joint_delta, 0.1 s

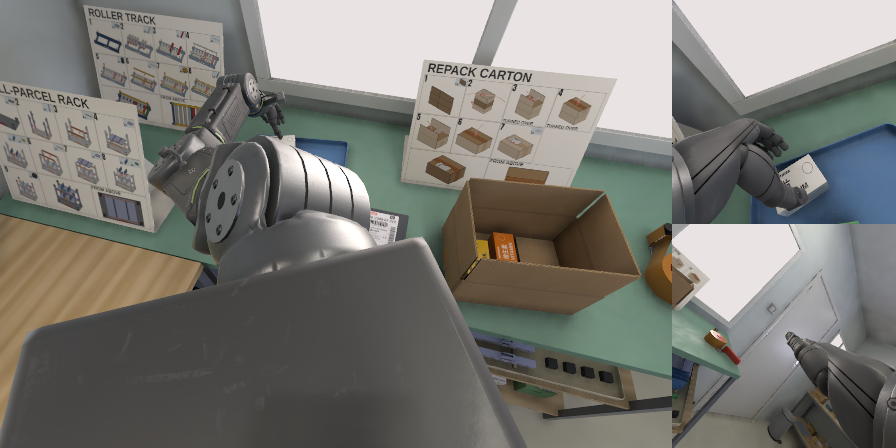R joints -6 77 -22 104 30 13 37, 504 -339 1029, 56 31 -77, 67 37 64, 25, tips 47 87 63, 22 121 82, 4 129 85, -15 122 82, -34 104 71. L joints -40 43 65 57 64 -47 11, 106 788 913, 26 -12 -96, -20 -98 7, 51, tips 13 -7 105, 18 -72 106, 4 -71 105, -11 -71 103, -24 -73 92. Torso joints 847. Base. Head 75 57. Camera 69 69 1504, 14 53 -84, 97 -26 0

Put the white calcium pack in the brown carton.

R500500500500500500500499t500500500i500500500r499499500 L528500482458507523467510t500505500i500495500m500494500r500494500l500495499 B500500500
